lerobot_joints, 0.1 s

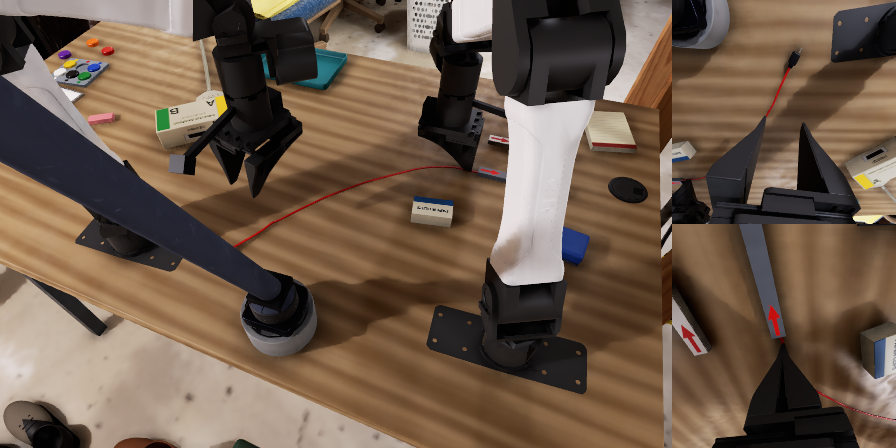R joints 23 24 100 60 88 -63, 374 -201 14, -8 0 -100, -99 6 8, 0. L joints 57 -6 114 73 90 39, 148 111 106, -2 2 -100, 31 95 1, 45. Camera -222 -197 570, 57 25 -78, 33 -94 -6
{"right_j1.pos": 23.4, "right_j2.pos": 24.5, "right_j3.pos": 99.7, "right_j4.pos": 60.2, "right_j5.pos": 88.2, "right_j6.pos": -63.1, "right_grip.pos": 0, "left_j1.pos": 57.2, "left_j2.pos": -5.6, "left_j3.pos": 113.7, "left_j4.pos": 73.2, "left_j5.pos": 89.6, "left_j6.pos": 39.0, "left_grip.pos": 60}

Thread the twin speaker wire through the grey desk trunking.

{"right_j1.pos": 23.4, "right_j2.pos": 24.5, "right_j3.pos": 99.7, "right_j4.pos": 60.2, "right_j5.pos": 88.2, "right_j6.pos": -63.1, "right_grip.pos": 32, "left_j1.pos": 57.2, "left_j2.pos": -5.6, "left_j3.pos": 113.7, "left_j4.pos": 73.2, "left_j5.pos": 89.6, "left_j6.pos": 39.0, "left_grip.pos": 60}
